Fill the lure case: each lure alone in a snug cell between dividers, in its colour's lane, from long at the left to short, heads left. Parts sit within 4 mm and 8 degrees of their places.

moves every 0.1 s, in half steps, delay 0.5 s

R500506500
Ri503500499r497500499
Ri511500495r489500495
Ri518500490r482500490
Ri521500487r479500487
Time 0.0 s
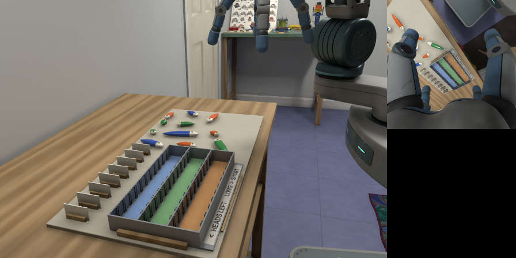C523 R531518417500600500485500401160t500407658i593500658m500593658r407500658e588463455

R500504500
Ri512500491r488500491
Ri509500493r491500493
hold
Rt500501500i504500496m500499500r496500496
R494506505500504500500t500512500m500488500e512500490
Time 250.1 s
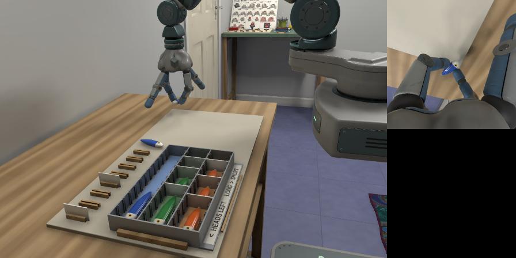C523 R483576501501600500426501568016t500483657i621500641m500518657r379500641e533464481

R502514499
R500508500500500500500
R500504500t500501500m500499500
Rt500499500m500501500
Rt500497500m500503500
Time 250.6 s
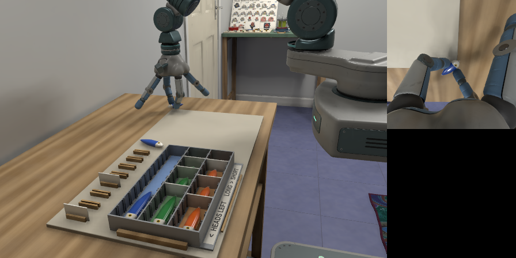C523 R480581504500600500454500589016t500483657i621500641m500518657r379500641e528467483

Rt500495500m500505500
Rm500505500
Rt500497500i502500498r498500498
hold
Rt500499500i502500498r497500497
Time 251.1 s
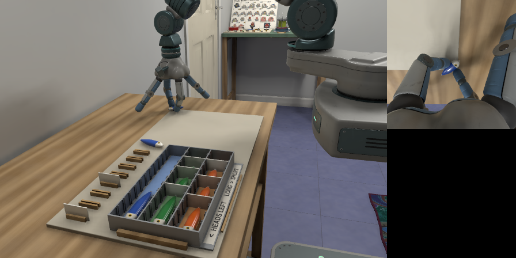C523 R480582504500600500454500589017t500482657i621500641m500518658r379500641e528468483

hold
Ri501500499
Ri501500499
hold
hold
R500490500
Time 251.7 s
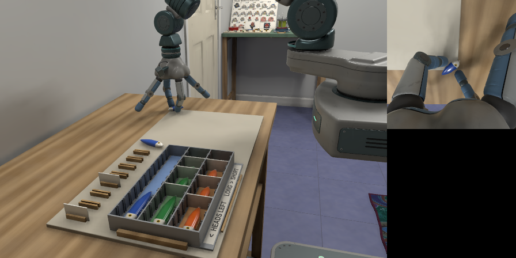C523 R480582504500600500454500589027t500477657i623500640m500523658r378500640e528468483

R500476500
R500472500500492500500
R501476502500480500500t500494500m500506500
R503488503498460501500t500482500m500518500
R504498505498444501500t500482500m500518500e516502510
R505502506498430501500
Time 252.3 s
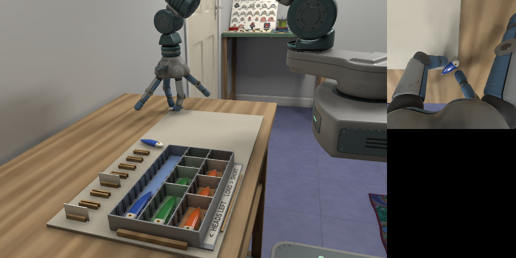C523 R480581504500600500454500589028t500477657i624500638m500524658r376500638e528468483

R505502506498422501500
R504502505498418501500
R504502505498418501500
R505502506498418501500
R505502506497420500500
